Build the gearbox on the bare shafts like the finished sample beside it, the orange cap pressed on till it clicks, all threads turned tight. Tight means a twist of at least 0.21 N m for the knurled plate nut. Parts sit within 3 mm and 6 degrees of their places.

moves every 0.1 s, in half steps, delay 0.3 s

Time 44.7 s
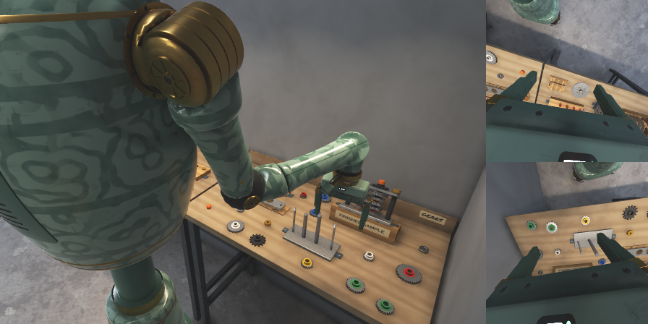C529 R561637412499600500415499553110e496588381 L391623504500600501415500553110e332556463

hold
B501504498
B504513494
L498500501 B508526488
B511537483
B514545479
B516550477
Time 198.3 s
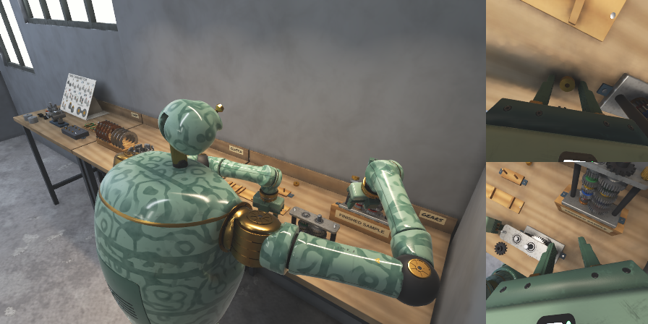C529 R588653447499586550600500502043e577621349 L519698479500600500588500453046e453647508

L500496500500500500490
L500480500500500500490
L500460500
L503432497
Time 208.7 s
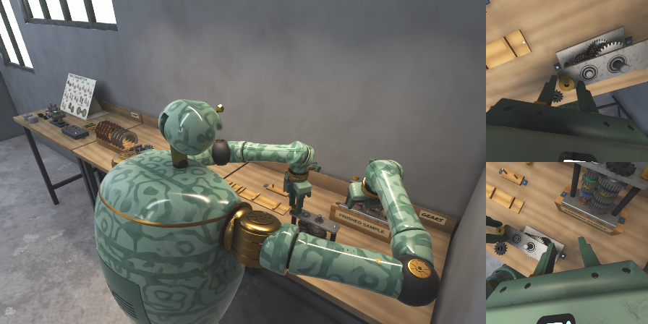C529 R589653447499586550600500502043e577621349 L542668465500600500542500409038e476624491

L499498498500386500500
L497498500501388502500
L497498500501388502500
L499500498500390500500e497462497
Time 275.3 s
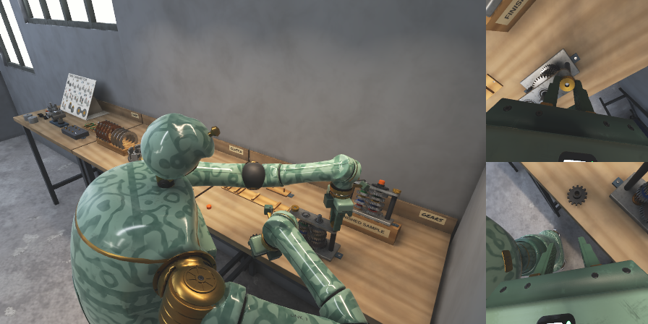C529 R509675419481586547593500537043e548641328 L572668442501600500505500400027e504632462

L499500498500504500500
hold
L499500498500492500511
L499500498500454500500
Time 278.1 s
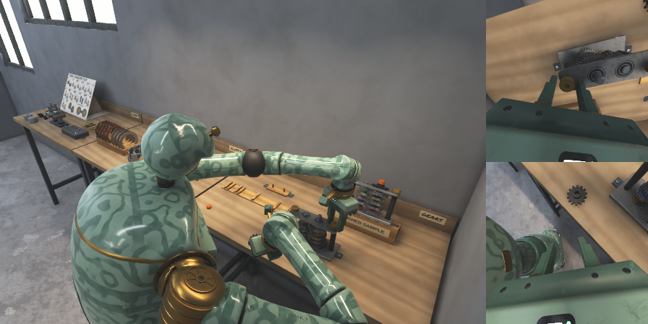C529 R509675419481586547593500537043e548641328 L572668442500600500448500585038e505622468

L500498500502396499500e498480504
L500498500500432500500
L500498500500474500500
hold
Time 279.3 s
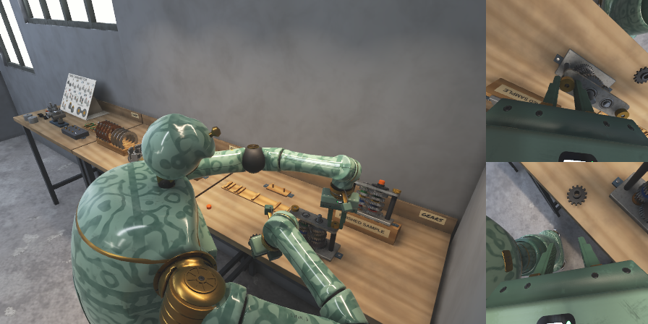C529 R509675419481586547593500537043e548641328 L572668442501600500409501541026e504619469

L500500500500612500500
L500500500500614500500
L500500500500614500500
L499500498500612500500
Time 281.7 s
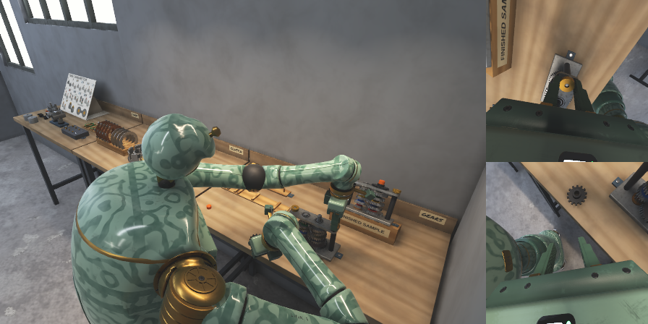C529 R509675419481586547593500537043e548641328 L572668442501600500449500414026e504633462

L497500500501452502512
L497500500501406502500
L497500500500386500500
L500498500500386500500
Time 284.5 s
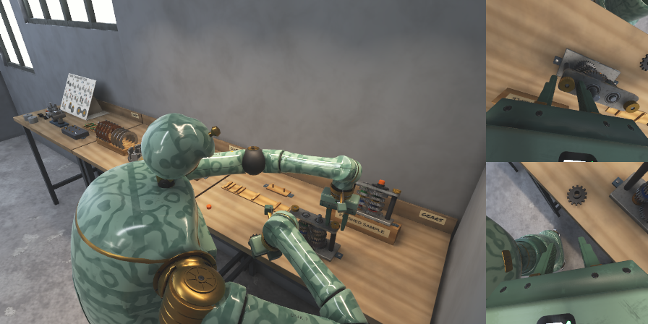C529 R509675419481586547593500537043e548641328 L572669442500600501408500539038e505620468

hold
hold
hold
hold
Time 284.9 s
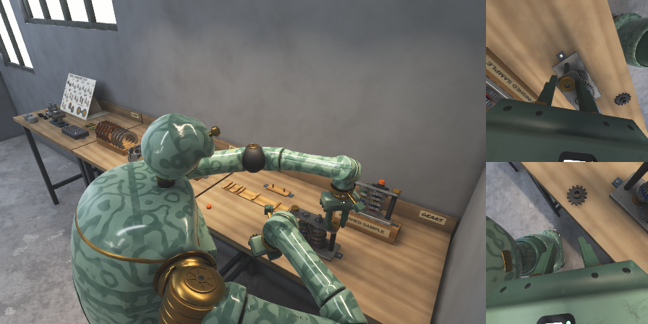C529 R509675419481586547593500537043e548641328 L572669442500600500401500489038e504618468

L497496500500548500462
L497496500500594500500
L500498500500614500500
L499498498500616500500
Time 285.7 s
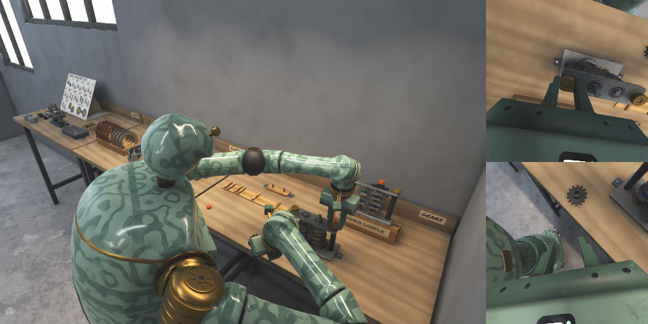C529 R509675419481586547593500537043e548641328 L572668442501600500427500568027e504621468

L497498500500616500500
L497498500500614500500
L497498500500616500500
L497498500500616500500
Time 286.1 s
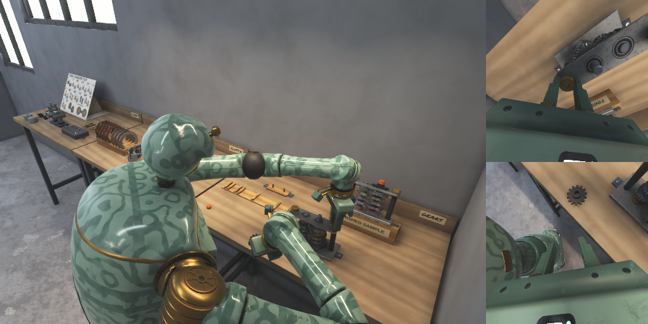C529 R509675419481586547593500537043e548641328 L572668442501600500502500600027e504624468

L497498500501614502500
L497498500501614502500
L497498500500614500500
L497498500500616500500
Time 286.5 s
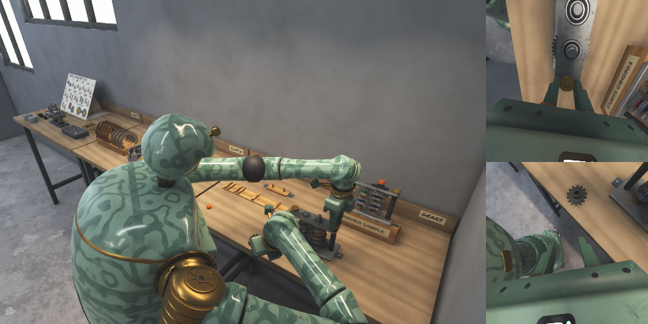C529 R509675419481586547593500537043e548641328 L572668442501600500569499572027e504627466

L498498501500614500500
L498498501500614500500
L498498501500616500500
L498498501500616500500
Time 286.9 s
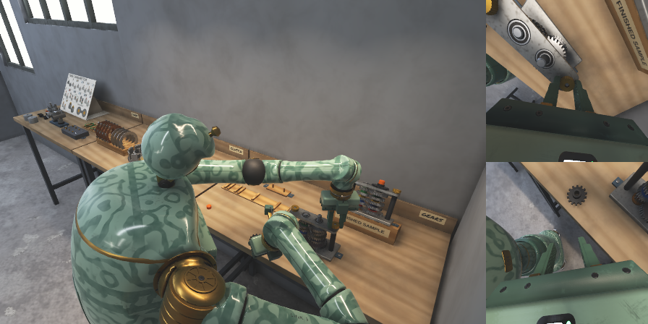C529 R509675419481586547593500537043e548641328 L572669442501600500599499486027e504629465

L498498501500614500500
L498498501500608500500
L498498501500572500500
L497498500
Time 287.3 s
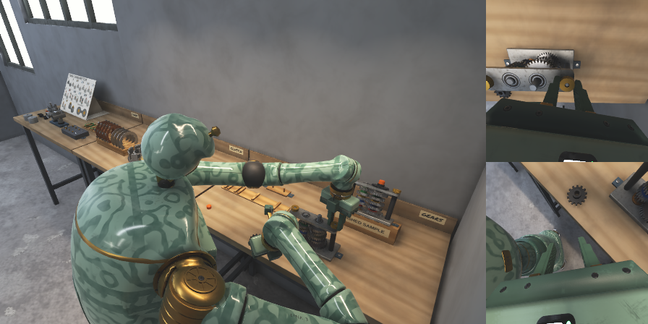C529 R509675419481586547593500537043e548641328 L572669442501600500556500417027e504631464

hold
hold
L497498500500524500500
L497498500500550500500
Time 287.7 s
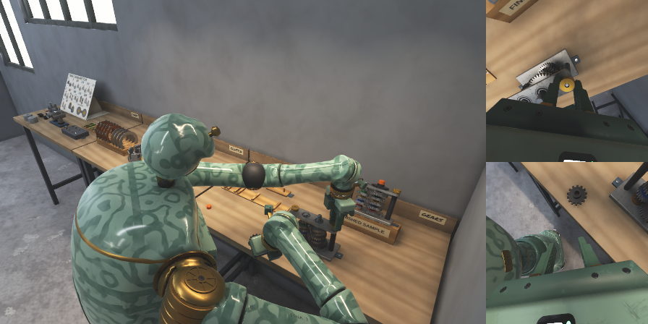C529 R509675419481586547593500537043e548641328 L572669442501600500518500402027e504632463

L497498500500570500500
L500498500500580500500
L500500500500576500500
L499500498500562500500
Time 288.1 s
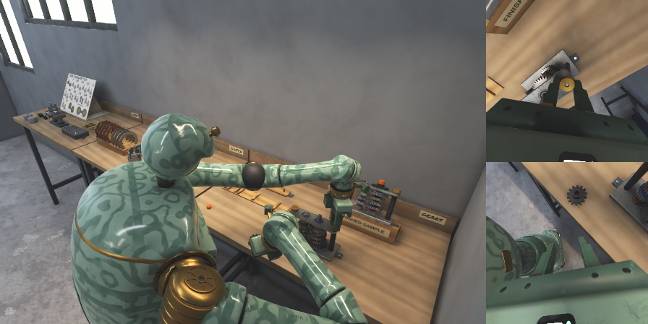C529 R509675419481586547593500537043e548641328 L572668442501600500496500400027e504632463

L497500500500538500500
L497498500500516500511
hold
hold
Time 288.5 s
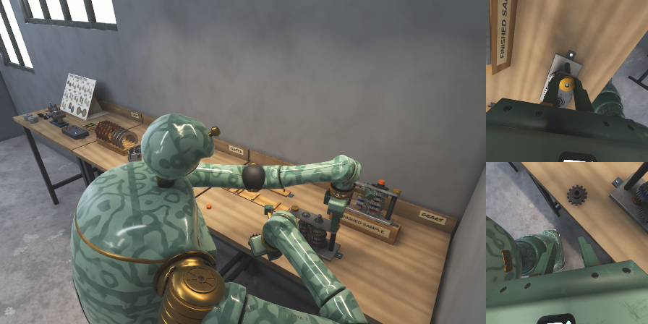C529 R509675419481586547593500537043e548641328 L572668442501600500454500411027e504633462

L500500500
hold
hold
L499498498
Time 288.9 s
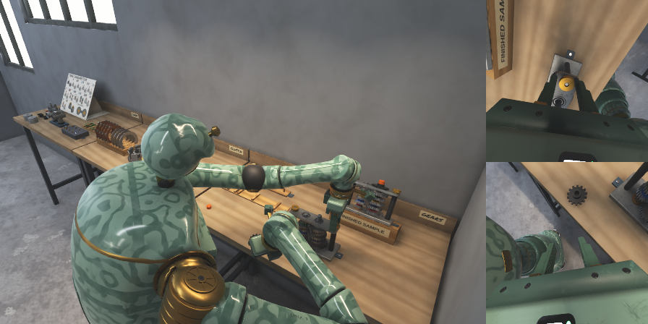C529 R509675419481586547593500537043e548641328 L572668442501600500447501415038e504633462

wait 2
L499480498
L496460501500498500500e503472510
L485442510499486498500e497464538
L468438521499468496500e487466573
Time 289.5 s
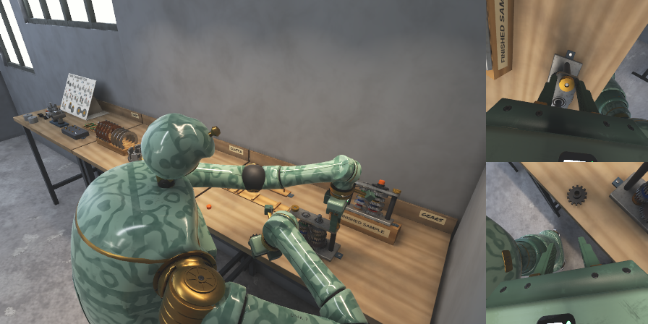C529 R509675419481586547593500537043e548641328 L572669442501600500447501415038e504633461

L442458537497444493500e466488610
L417488550497424490500e445502632
L405508557497414490500
L402514557500412490500
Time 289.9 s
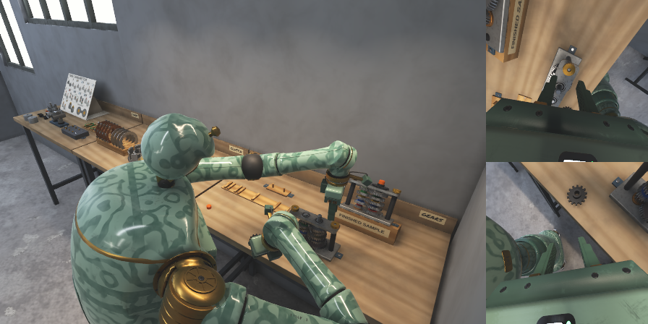C529 R509675419481586547593500537043e548641328 L567657445504600500461501408038e504627469

R499500498 L403516555500412490500
L403516558502412490500
L403518561505412491500
R498500501 L403518561508412491500
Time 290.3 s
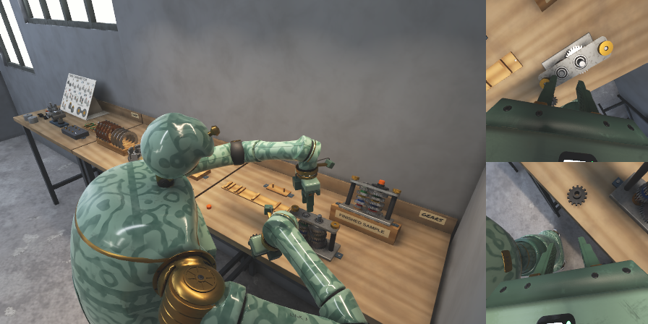C529 R509675419481586547593500537043e548641328 L548658456513599503522501402038e491627496

R497502518 L401518559511412494500
R496506539 L400516561510412497500e436462542
R496510568 L400516561510412497500
R493514590 L398518562512412498500
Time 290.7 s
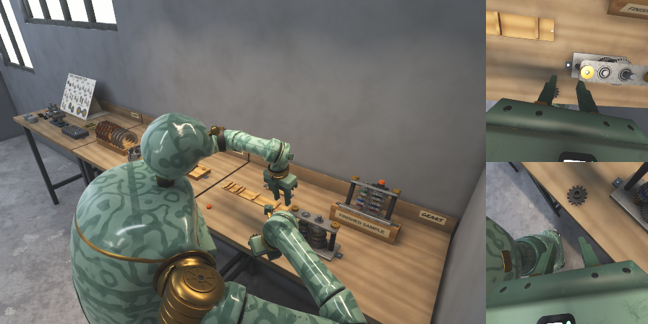C529 R509676419481586547593500537043e548641328 L528662469515598516575499434038e475621512

R492516602 L396516559513410500500
R492520604 L396516556514412501500
R492524602 L396516556514412504500
R492528592502500499500 L396516556513414507500
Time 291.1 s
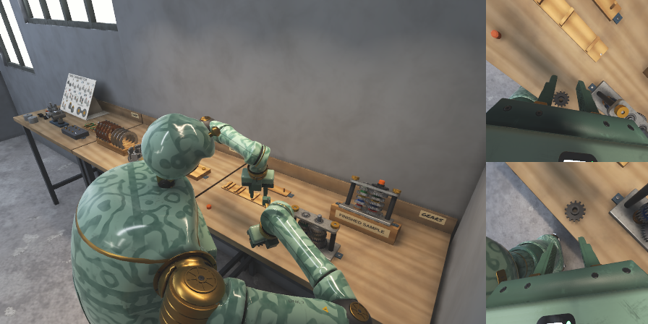C529 R508678432481587546593501537043e548643342 L510665480505596528599499484038e461613520

R495530566 L394516553512412508500
R497526538 L394520550510412510500
R500516516 L397524548510414512500
L402530544507418512500
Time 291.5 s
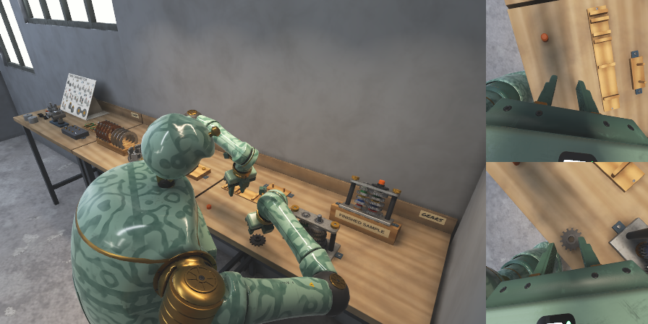C529 R507683453481587546593501537043e543646361 L489669493484593533589499546038e447608525

L411542539506426511500
L426552532505438509500
L452550521503460507500
L479540509501482504500
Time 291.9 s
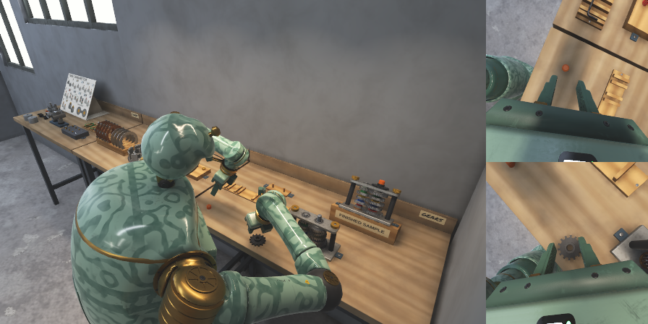C529 R507687459481587547593500537043e540648365 L465676504458589518540500592038e429610527

L496522501501494502500
hold
hold
hold
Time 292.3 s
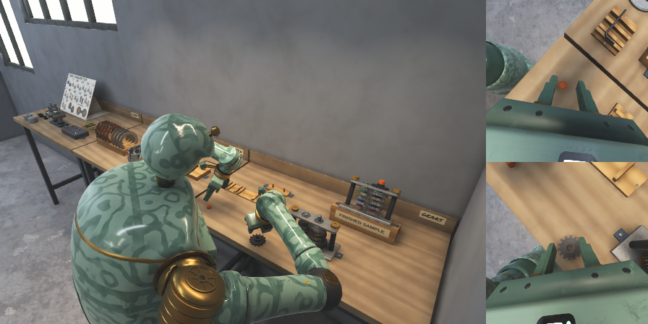C529 R507687459482586547593500537043e540648365 L457685508451587508516500599038e419616527

hold
hold
R502500499
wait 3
R499512498
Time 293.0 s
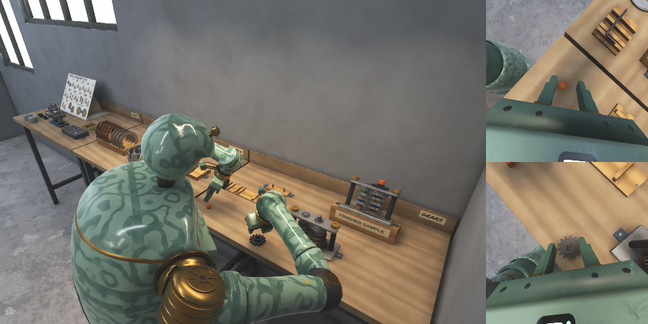C529 R507687458482586547593500537043e540648365 L457686508451587508515500599038e419616527

R499526498
R499534498
R499536498
R500530500
R500520500
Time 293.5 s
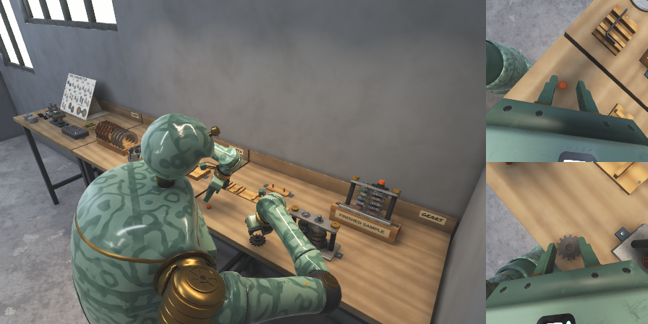C529 R507690458482586547593500537043e540650364 L457686508451587508515500599038e419616527

R500508500
R499502498
hold
R499500498500500500460
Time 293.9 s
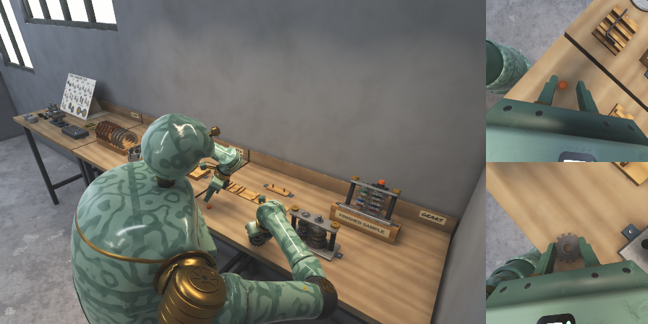C529 R507696458482586547593500537043e538654364 L457686508451587508515500599038e419616527

R500498500500500500460
R500498500500500500474
hold
R505492496500504500500e500502497
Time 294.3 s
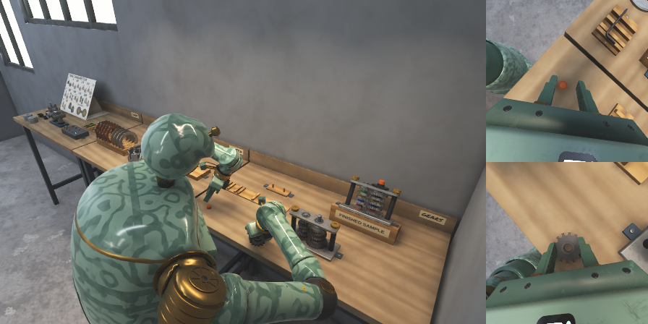C529 R507697458482586547593500537026e538654363 L457686508451587508515500599038e419616527

R515480490500510500500e507494489
R532462482500518500500e518480481
R548442474500526500500e527466473
R560430469500534500500
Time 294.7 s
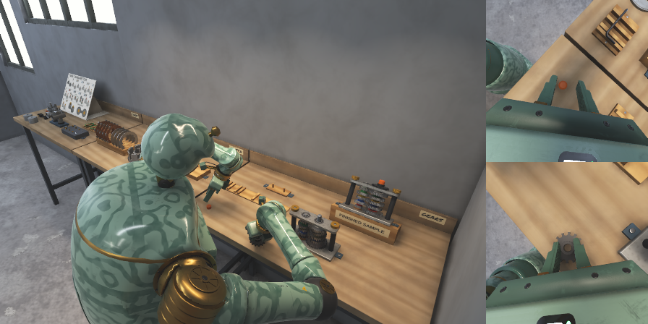C529 R507696458482587547593500536025e538654363 L457686508451587508515500599038e419616527

R569426470500538500500
R571424476500538500500
R573424479500538500500
R578422485500538500500
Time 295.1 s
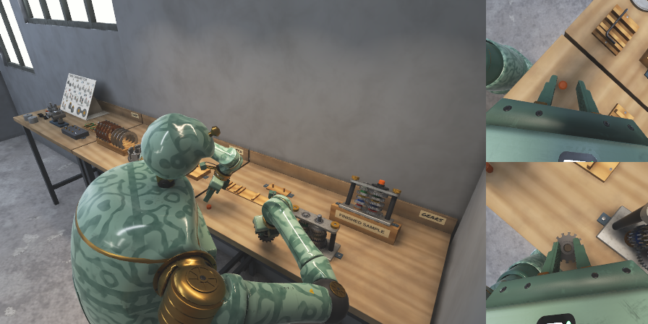C529 R515687454489587549598500522025e543648358 L457686508451587508515500599038e419616527

R580424494500536500500
R585426503500536500500
R588428511500538500500
R588442513500536497500
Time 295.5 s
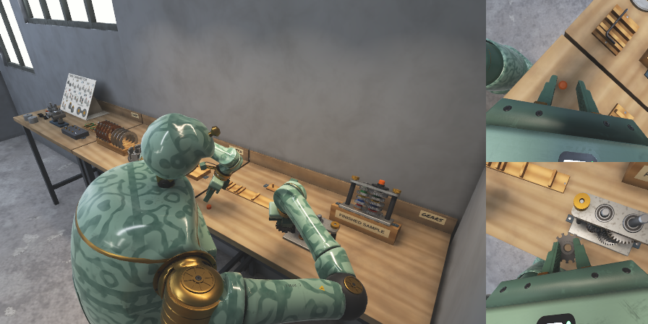C529 R532670449504587550600500490025e548636353 L457686508451587508515500599038e419616527

R588464516500534497500
R565494514502526499500
R536520507502516499500
R511528501
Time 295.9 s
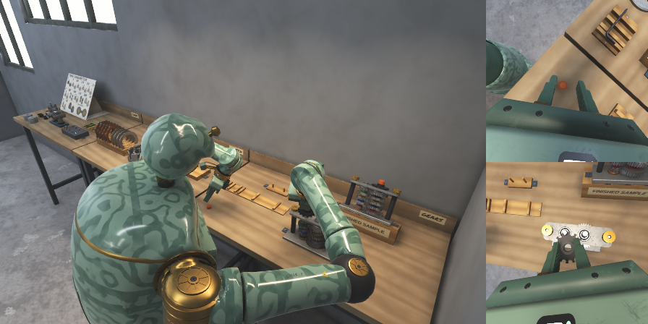C529 R549657450516587547594501467025e550624355 L457686508451587508515500599038e419616527

R500516500
hold
hold
R499512498 L497514497
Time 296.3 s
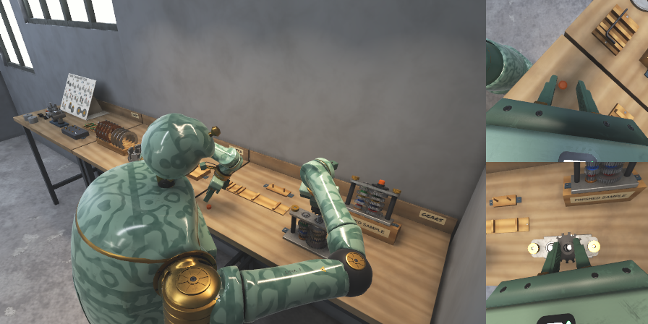C529 R561658452524586544588500452025e549624357 L457686508451587508515500599038e419616527

R500526497 L498530494
R500532497 L499540496
R500530500 L499540496
R500530500 L497532497
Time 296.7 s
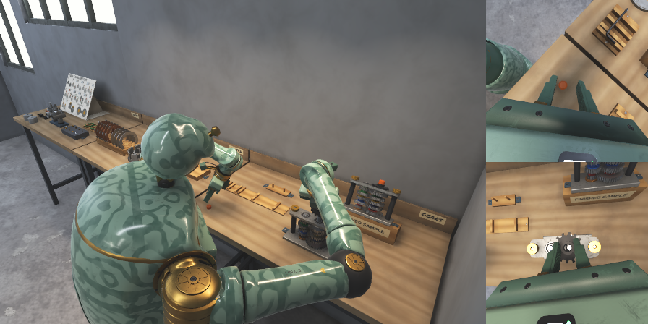C529 R560658452524586544588500452025e549625357 L457686508451587508515500599038e420616527

R499528498 L497522500
R499514498 L500510500
R499504498
hold
